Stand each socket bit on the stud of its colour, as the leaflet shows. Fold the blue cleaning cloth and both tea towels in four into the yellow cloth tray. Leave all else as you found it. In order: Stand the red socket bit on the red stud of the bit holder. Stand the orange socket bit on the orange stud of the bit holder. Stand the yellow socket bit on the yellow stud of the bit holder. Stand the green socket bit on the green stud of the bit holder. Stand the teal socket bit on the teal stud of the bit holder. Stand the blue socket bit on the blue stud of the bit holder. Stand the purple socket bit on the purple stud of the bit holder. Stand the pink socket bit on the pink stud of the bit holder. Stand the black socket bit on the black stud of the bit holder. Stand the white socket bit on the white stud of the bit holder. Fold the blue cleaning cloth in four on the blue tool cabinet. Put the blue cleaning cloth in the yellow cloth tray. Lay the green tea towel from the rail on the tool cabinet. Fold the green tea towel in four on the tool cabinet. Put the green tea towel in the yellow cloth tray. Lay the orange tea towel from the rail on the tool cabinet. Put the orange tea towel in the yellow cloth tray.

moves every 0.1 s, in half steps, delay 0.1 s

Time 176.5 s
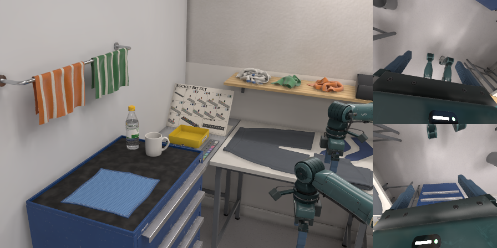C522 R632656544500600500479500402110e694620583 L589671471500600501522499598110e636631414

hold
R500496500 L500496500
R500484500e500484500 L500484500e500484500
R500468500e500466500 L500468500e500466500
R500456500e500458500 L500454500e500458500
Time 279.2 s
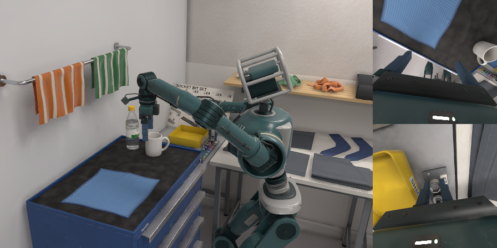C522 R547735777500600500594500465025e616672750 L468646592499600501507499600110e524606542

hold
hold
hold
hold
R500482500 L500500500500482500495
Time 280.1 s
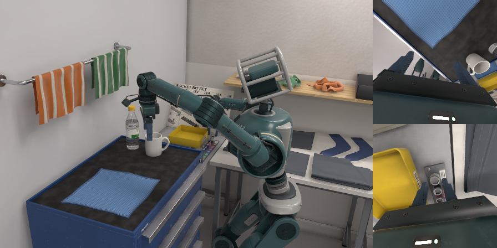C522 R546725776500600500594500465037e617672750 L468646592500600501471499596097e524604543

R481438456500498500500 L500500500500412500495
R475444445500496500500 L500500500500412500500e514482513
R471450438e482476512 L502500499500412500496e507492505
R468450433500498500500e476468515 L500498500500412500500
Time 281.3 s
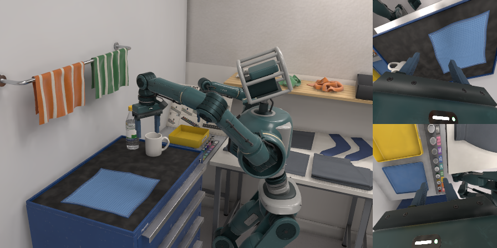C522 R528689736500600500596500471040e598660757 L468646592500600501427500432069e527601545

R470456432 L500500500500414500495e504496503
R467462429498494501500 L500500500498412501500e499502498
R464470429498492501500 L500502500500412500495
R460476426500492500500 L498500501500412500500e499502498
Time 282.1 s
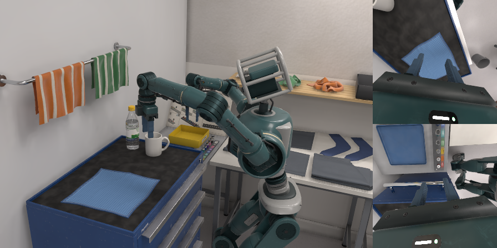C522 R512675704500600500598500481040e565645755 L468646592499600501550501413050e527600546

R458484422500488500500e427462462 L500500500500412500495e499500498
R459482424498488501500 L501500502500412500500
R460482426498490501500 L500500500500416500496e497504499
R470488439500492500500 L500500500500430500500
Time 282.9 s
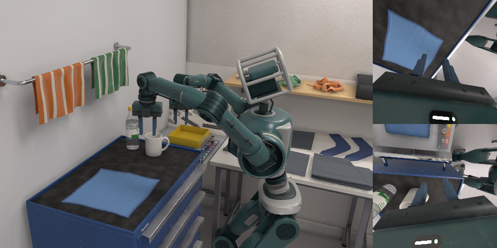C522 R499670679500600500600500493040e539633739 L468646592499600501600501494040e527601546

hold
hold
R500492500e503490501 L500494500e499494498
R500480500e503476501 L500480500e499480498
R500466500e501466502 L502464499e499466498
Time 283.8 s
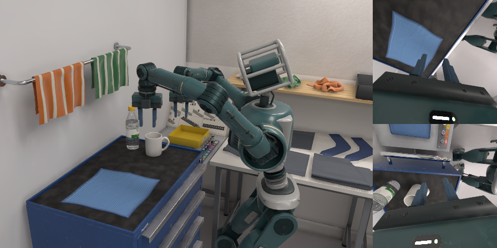C522 R499659679500600500600500493040e539623739 L468635592499600501600501493040e527592546

R500462500e501460502 L500462500e500460500
R500462500e501460502 L500462500e500460500
R500460500e501460502 L500460500e500460500
R500460500e501460502 L500460500e500460500
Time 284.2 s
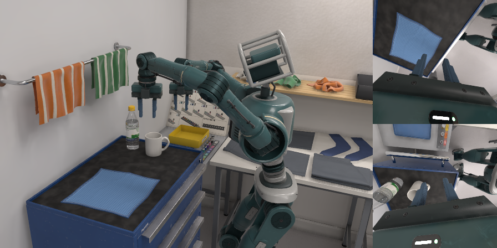C522 R499650679500600500600500493040e539614739 L468626592499600501600501493040e527583546

R500460500e501460502 L500462500e500460500
R500464500e501462502 L500464500e499460498
R500474500e502466504 L500474500e498462496
R500488500 L500488500
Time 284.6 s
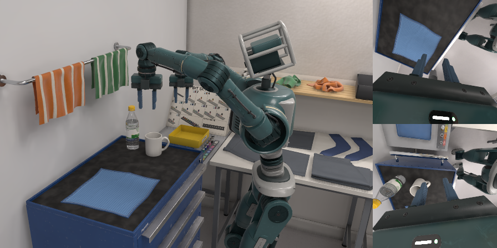C522 R499641679500600500600500493040e539605739 L468617592499600501600501493040e527574546

hold
hold
hold
hold
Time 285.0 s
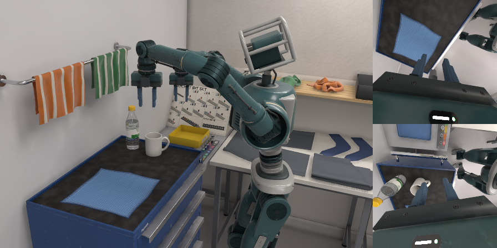C522 R499640679500600500600500493040e540603739 L468616592499600501600501493040e527571545

hold
B500501499
B501504498
B501507497
B501510496
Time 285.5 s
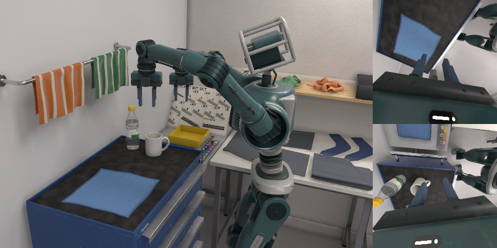C522 R499640679500600500600500493040e540603739 L468616591499600501600501493040e527571545

B502514494
B502517493
B503519492
B503521491
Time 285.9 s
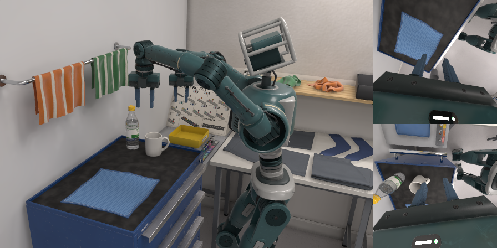C522 R499640674500600500600500491040e541603734 L466616587499600501600501491040e524571540

B503524489
B504527488
B504529488
B504531487
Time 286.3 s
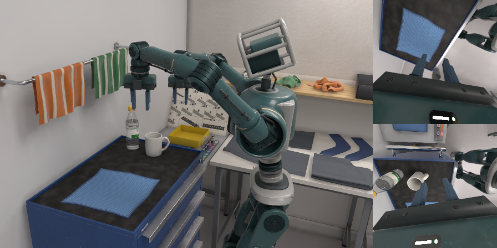C522 R498640666500600500599500487040e542603725 L463616581499600501599501487040e519571532

B505533486
B505535485
B505536485
B506537484
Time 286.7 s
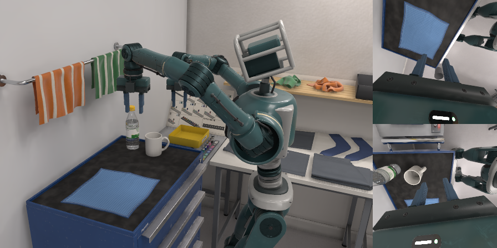C522 R497640656500600500599500483040e543603713 L458616572499600501599501483040e513571521

B506537484
B506538484
B505539484
B505539483
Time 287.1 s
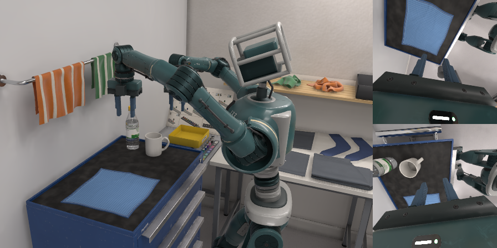C522 R495640644500600500598500478040e544603699 L452616562499600501598501478040e504571509

B506538483
B506537484
B505536485
B505536485
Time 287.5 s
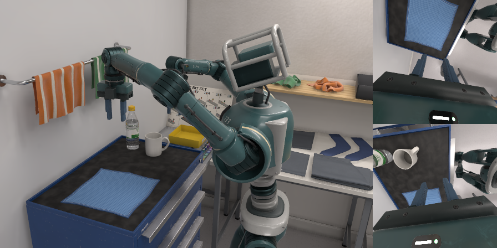C522 R492640632500600500596500473040e544603685 L445616552499600501596501473040e494571497

B505535485
L500500500 B505534485
B505532486
B504529488
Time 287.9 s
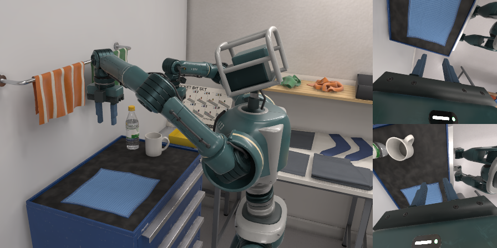C522 R490640622500600500595500469040e544603671 L439616544499600501595501469040e485571486

B504527489
B503524489
B503522490
B503519492
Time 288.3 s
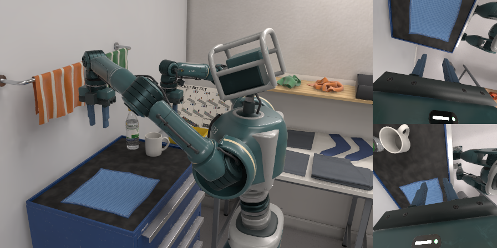C522 R487640614500600500594500466040e543603661 L434616538499600501594501466040e478571478

B503517493
B502514494
B501511495
B501507497
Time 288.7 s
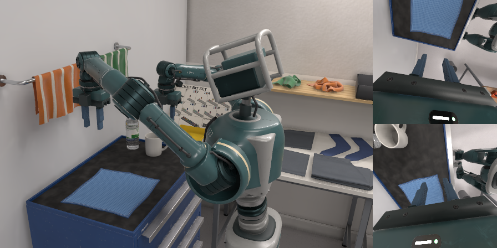C522 R485640609500600500593500464040e542603655 L430616534499600501593501464040e473571473

B500504498
hold
hold
hold
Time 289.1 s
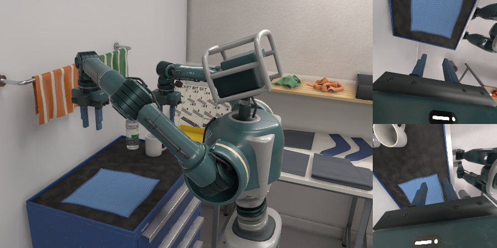C522 R485640608500600500593500463040e542603653 L430616534499600501593501463040e472571472

hold
R489512497 L500518504
R478524493 L500538509
R466540491500498500500 L499560514e476524497
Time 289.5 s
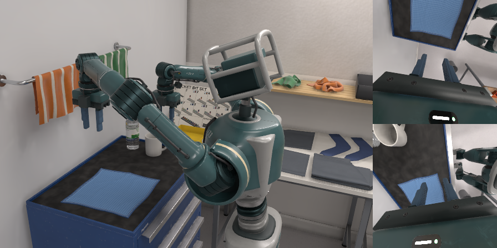C522 R484642608500600500593500463040e542603653 L430618535499600501593501463040e472571472

R455550488 L498572517500498500500e470532498
R452554487500498500500 L497580520
R452554487 L500582521500498500500
R452552487 L500582521500498500500
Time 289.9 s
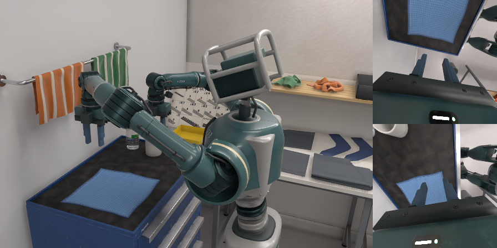C522 R474652605501600500594499465040e534606650 L429634538500600501593501464040e466577472

R452552487500498500500 L500580521
R454554486 L499580519500498500500
R455554488499498503500 L499580519
R453552489499498503500 L500578521500498500500
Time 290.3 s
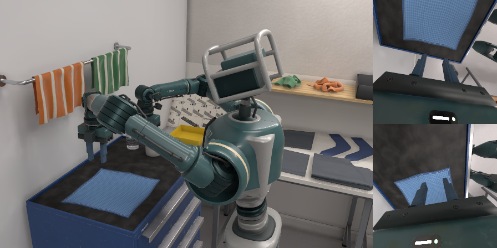C522 R464665602501600500594499466040e525611646 L429653543500600500594500466040e462583476

R453552489 L500580521
R452554487500498500500 L499582519
R451552485 L499580519500498500500e477548521
R454552486 L500578521
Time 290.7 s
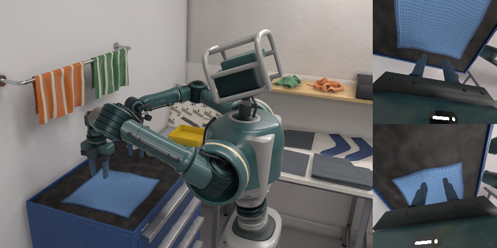C522 R453676600501600500594499467040e517617641 L429670547500600500594500467040e457590482

R455552488501498502500 L499578519
R463542490 L497564515500498500500
R473530492 L499544512
R486514496 L501520506
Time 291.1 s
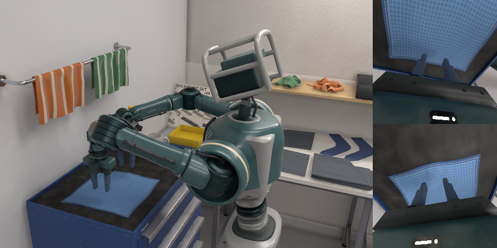C522 R444686597501600500595499468040e509622634 L428686551500600499595499468040e454600487

L501506502
L500500500
hold
hold
R501506502 L499504498
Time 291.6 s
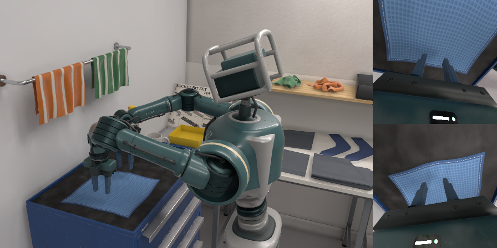C522 R443687597500600500595500468040e508623633 L428687552500600500595500468040e453602488

R501510502 L498510496
R500516500 L497516495
R500522500 L496520493
R501524502498500501500 L496524493502502499500
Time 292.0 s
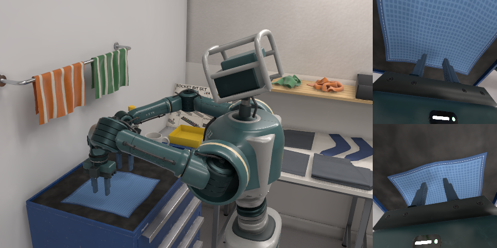C522 R443689597500600500595500468040e508624633 L428689551500600500595500468040e453603488

R499522503498502501500 L497522495
R499522503 L497522495
R500522500 L497522495e494520494
R500524500 L498524496e494524492
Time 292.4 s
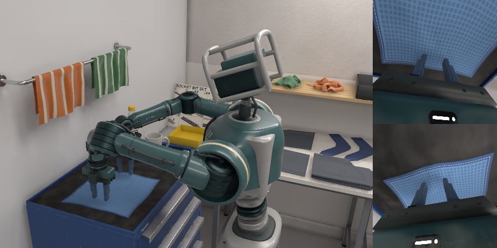C522 R443695597500600500594500467040e508627633 L427694550500600500595500467040e452606488

R500522500 L499522498e494522497
R500518500 L499518498e495518496
R500514500 L500512500e498508501
Le499506503
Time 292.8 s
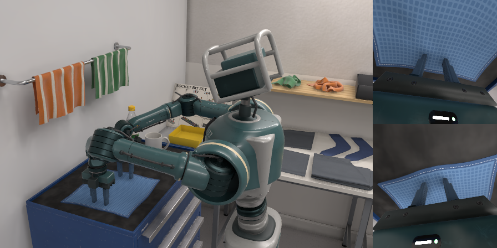C522 R444699597500600500594500467040e508629633 L427698549500600501594500467040e451610486

hold
hold
hold
L499508498
R498504501500500500495 L499504498500500500495
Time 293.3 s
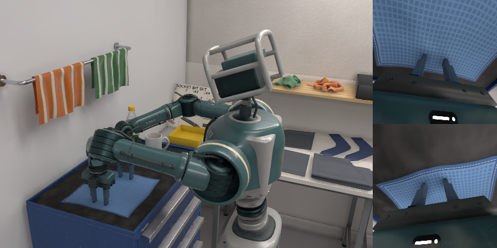C522 R444700597500600500594500467040e508630633 L427698549500600501595500467040e451610487

hold
hold
R500504500
R500504500499500498495 L502504499499500498495
hold
